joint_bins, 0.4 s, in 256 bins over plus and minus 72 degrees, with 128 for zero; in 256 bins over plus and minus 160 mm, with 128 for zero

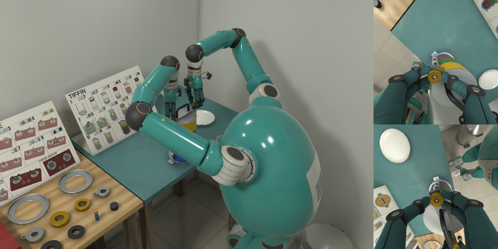R joints 134 74 -80 123 124 -93 -67, 346 -149 1108, 0 -1 -100, -83 56 -1, 19, tips 0 -19 145, 12 18 146, -12 18 146. L joints 129 42 -71 99 -65 96 22, 391 -15 1106, 1 -1 -100, 41 -91 1, 18, tips 0 18 144, 12 -17 146, -12 -17 146. Torso joints 439. Base. Camera -191 1120 1945, 34 -75 -57, -91 -41 0

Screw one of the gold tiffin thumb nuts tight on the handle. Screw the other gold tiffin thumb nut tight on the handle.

131 129 125 128 129 129 140 8 128 127 129 128 129 128 128 129 128 127 127 130 128 127 129 115 6 128 131 130 128 126 129 128 126 129 128 128 128 128
